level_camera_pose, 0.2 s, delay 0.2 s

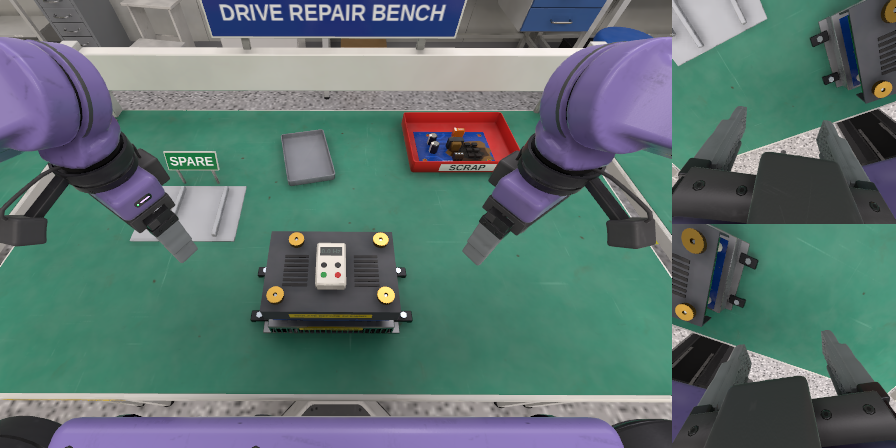R 222 352 221, 0 100 0, 83 0 56, 80. L -238 351 224, 0 100 0, 83 0 -56, 80. Base. Head 0 56. Camera 571, 0 82 57, 100 0 0
R555588305500600500583500556080 L440588306500600500583500444080 B500500500 E500500

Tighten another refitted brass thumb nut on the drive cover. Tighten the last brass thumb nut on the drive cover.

done
